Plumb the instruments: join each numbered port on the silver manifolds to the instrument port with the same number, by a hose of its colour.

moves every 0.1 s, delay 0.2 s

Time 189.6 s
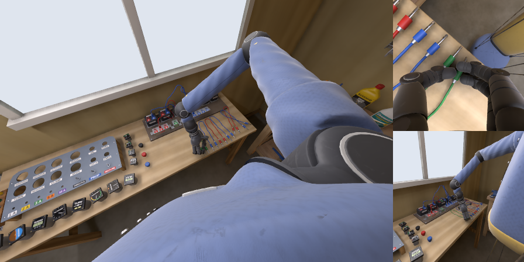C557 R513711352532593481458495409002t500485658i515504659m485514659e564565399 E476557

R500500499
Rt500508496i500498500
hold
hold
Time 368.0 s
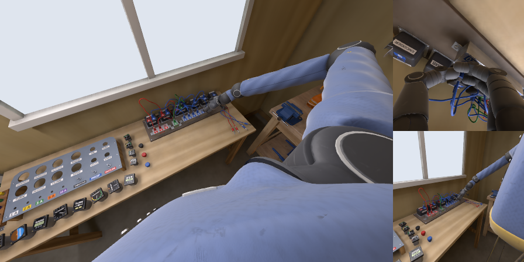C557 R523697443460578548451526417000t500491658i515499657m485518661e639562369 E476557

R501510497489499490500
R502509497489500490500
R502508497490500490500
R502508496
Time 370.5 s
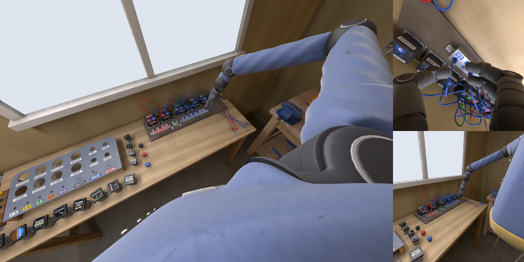C557 R523682434477595520471513405029t500474659i515523659m485529659e630549376 E476557

R451486487495479492500i500501501e444486529
R452494491496483493500e442491527
R463502496498490496500e455498519
R476507501
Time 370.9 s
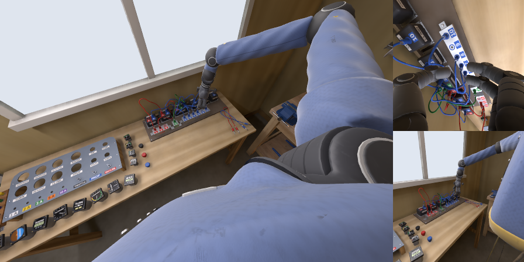C557 R506674428484599507502508400030t500473658i515525660m485526660e613541386 E476557

R489513501
R497517500500500500500
R499520499
R499523498
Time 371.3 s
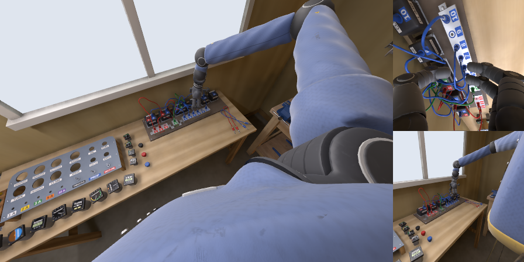C557 R498677429487599505508506400030t500473659i515526660m485526660e600540392 E476557

R500525498
R500524498
R500522497e493513502
R500519496
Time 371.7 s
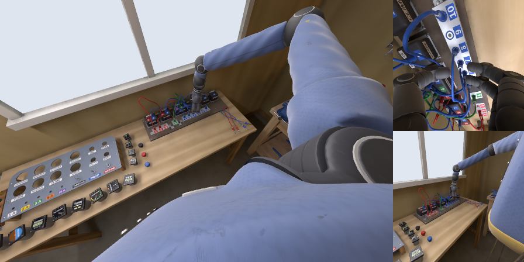C557 R498687428487599505508506401030t500473659i515526660m485526660e598546393 E476557

R500516494
R501515493
R500509497
R500507498
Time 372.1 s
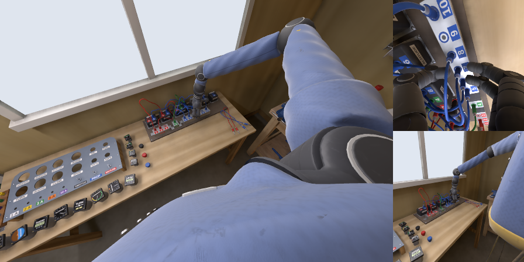C557 R498699427487599505508506401030t500473659i515526660m485526660e596553393 E476557

R499505499
R499502499
hold
hold
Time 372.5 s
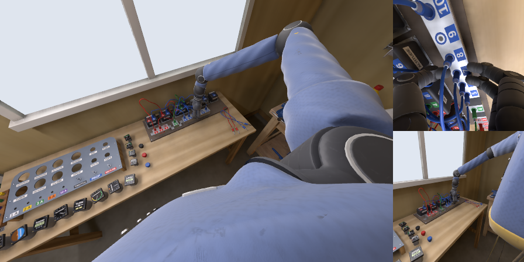C557 R498702427487599505508506401030t500473659i515525660m485526660e595555393 E476557

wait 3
R498497501t500505500i500495500m500495500
R497495502500500501500
R497495502t500504500i500495500m500495500
Rt500503500i500495500m500495500
Rt500503500i500495500m500495500
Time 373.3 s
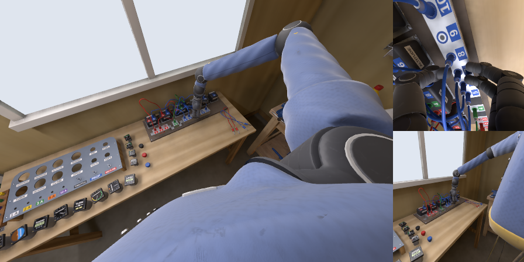C557 R498701428486599505508506401025t500475659i515523660m485523660e595555393 E476557

Rt500503500i500495500m500495500
Rt500504500i500495500m500495500
Rt500504500i500495500m500498500
Rt500504500i500495500m500500499
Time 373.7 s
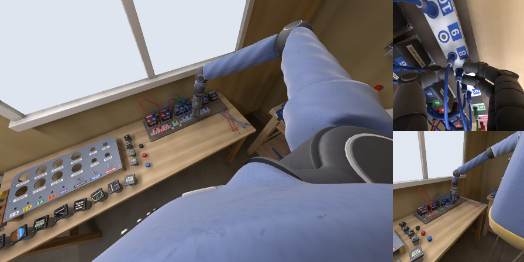C557 R497701428486599505508506401014t500480659i515516660m485517660e595555393 E476557

Rt500504500i500495500
Rt500504500i500495500
Rt500505500i500495500
Rt500499500i500495500
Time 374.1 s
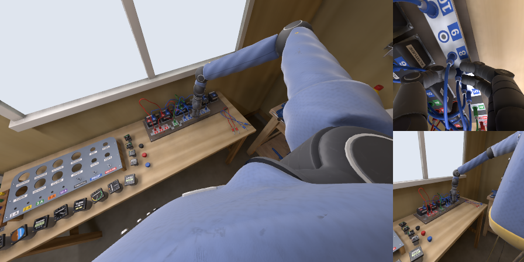C557 R497701428486599505508506401006t500485659i515510660m485516660e595555393 E476557

Rt500500499i500499500
Rt500508495i500495497m500493497
Rt500516490i500490493m500486493
Rt500521486i500486490m500482490
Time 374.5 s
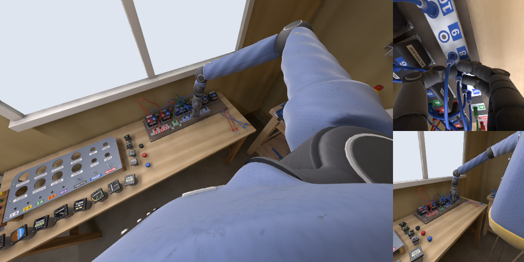C557 R497701428486599505508506401003t500486659i515505660m485517660e595555393 E476557

hold
Rt500521486i500490494m500481490
hold
Rt500521485m500480489
Ri500490493m500479489
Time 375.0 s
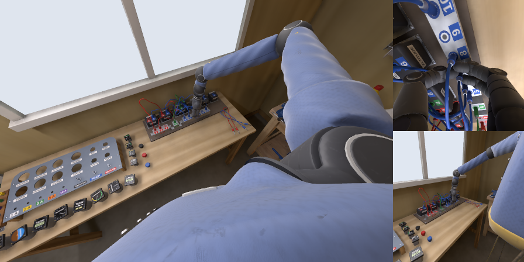C557 R497701428486599505508506401000t500488659i515499657m485517661e595555393 E476557

hold
hold
R499498497
R499497497
hold
R499496497
R499495497
R499495497
hold
R499495497
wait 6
R499494497
R499494498
R499493498t500522484i500489492m500479488
hold
hold
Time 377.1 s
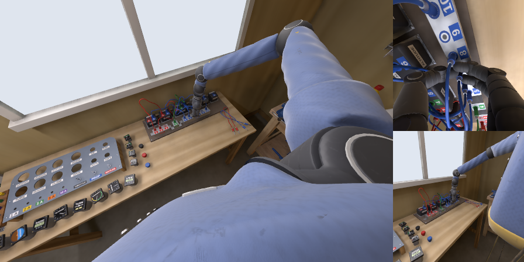C557 R498700428486599505508506400000t500489660i515499658m485517662e595555393 E476557

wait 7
R498496499t500512492i500494496m500488494
R498499499t500501500i500499500m500499500
Rt500498500i500501500m500501500
Rt500497500i500503500m500503500
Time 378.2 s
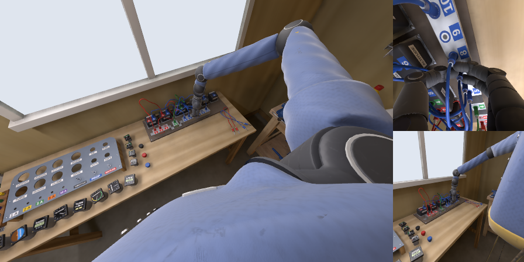C557 R497700428486599505508506401000t500489660i515499658m485517662e595555393 E476557

R499498499500500501500t500496499i500504499m500504499
R499496498t500493499i500513500m500507499
R499494499501500501500t500487499i500521502m500513499
R499491501t500489499i500520502m500509499
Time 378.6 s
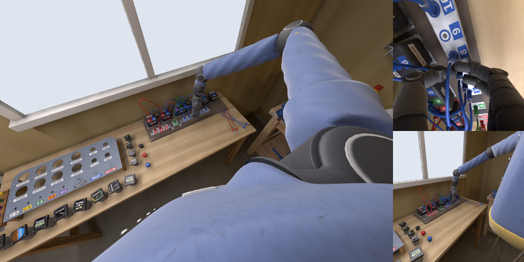C557 R497700428485599505508506401004t500485660i515503658m485520662e595555393 E476557

R500487502m500502498
R500483502i500506500m500497499
R500478500i500503500
R499472499m500498500
